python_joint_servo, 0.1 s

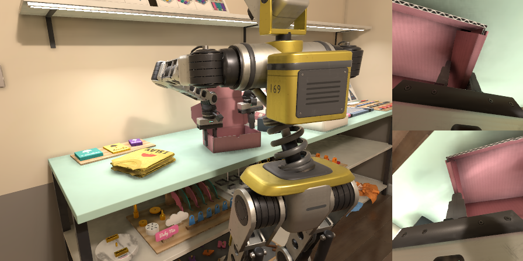R joints 96 26 -115 85 94 -74 58, 490 -143 86, 0 -11 -99, 0 99 -11, 0. L joints 88 16 -114 75 95 -65 59, 492 70 27, 0 0 -100, 0 100 0, 30. Torso joints 439. Base. Camera -636 446 387, 94 -26 -24, -27 -96 -4
right.servo_j([1.679, 0.446, -2.003, 1.482, 1.646, -1.288, 1.013])
right.gripper.move(0.000)
left.servo_j([1.532, 0.275, -1.996, 1.315, 1.650, -1.136, 1.027])
left.gripper.move(0.030)
torso.move(0.439)
base.move(0.000, 0.000, 0.000)

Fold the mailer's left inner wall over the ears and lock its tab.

right.servo_j([1.664, 0.442, -2.007, 1.472, 1.642, -1.277, 1.008])
left.servo_j([1.529, 0.294, -1.998, 1.318, 1.646, -1.136, 1.014])
left.gripper.move(0.029)
